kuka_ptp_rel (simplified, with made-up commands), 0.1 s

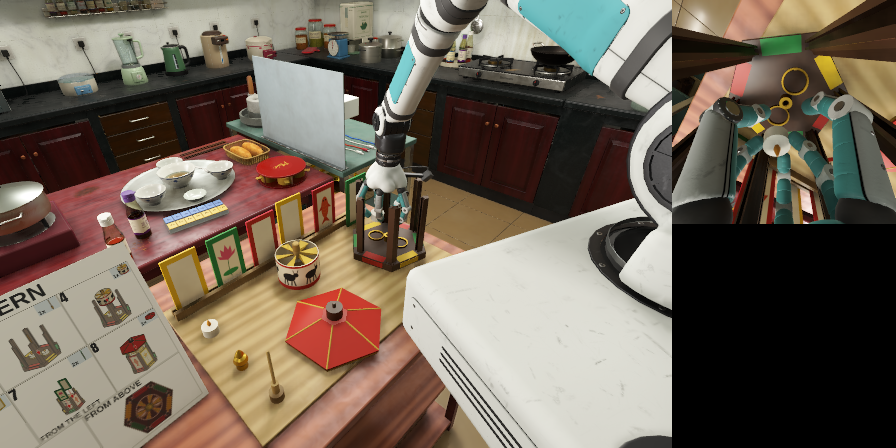R joints 5 61 82 3 35 -106, 671 -46 117, 4 3 -100, -13 99 2, 43, tips 0 -39 147, 44 -15 147, 7 11 149, -22 30 147, -32 -11 147. Torso joints 863. Base. Camera -47 360 642, 77 -29 -56, -38 -93 -3

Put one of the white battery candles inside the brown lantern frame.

PTP_REL {A1 0.00, A2 1.21, A3 -0.73, A4 0.05, A5 -0.48, A6 -0.05}
GRIP(40.5)
